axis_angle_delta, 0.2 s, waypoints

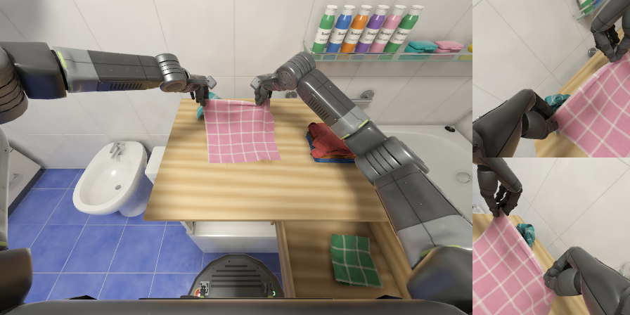R 659 -87 971, 16 6 -98, 91 38 17, 0, tips 14 42 124, 22 49 125, 4 48 127, -13 47 121, -28 49 109. L 658 120 970, 17 -5 -98, -95 24 -18, 0, tips 14 -40 125, 21 -52 126, 4 -51 126, -12 -47 121, -28 -49 110. Base. Head 0 50. Camera 94 0 1366, 61 0 -80, 0 -100 0

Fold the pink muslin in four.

right position: 0.0 -0.1 -0.2; rotation: -0.02 -0.65 -0.76 0.7; thumb: 0.2 1.3 -0.5; index: -0.1 -0.7 -0.3; middle: 0.0 -0.4 -0.3; ring: 0.0 0.1 0.0; little: 0.0 0.0 0.0
left position: -0.1 0.0 -0.3; rotation: 0.01 -1.00 0.02 0.2; thumb: 0.1 -1.4 -0.5; index: -0.1 1.1 -0.4; middle: 0.0 0.5 -0.2; ring: 0.0 0.0 0.0; little: 0.0 0.0 0.0
base: 0.0 0.0 0.0
